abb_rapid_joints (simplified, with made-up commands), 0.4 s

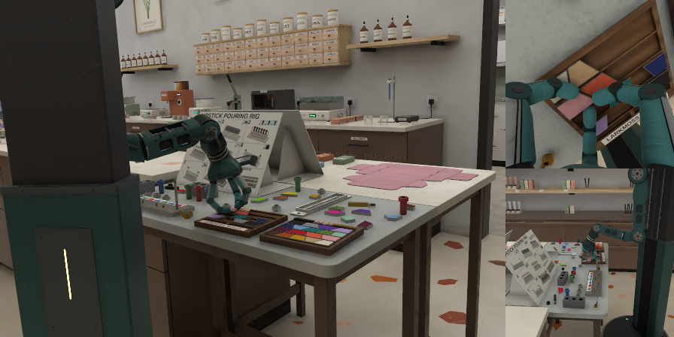R joints 53 -10 110 16 -69 122, 255 -256 24, -16 -27 -95, -99 7 15, 23, tips 0 -24 137, 11 6 132, -20 11 137. Torso joints 811. Base. Camera -947 -469 362, 97 13 -18, 13 -99 -5
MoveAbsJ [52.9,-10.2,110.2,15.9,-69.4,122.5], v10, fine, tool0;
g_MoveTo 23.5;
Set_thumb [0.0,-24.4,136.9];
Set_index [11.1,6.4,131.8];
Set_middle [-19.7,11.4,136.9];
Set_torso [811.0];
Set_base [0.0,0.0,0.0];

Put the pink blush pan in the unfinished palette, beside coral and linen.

MoveAbsJ [52.9,-10.2,110.2,15.9,-69.4,122.4], v10, fine, tool0;
g_MoveTo 28.0;
Set_thumb [0.0,-27.5,136.8];
Set_index [13.2,7.4,131.8];
Set_middle [-22.0,12.5,137.1];
Set_base [-0.1,0.0,0.0];
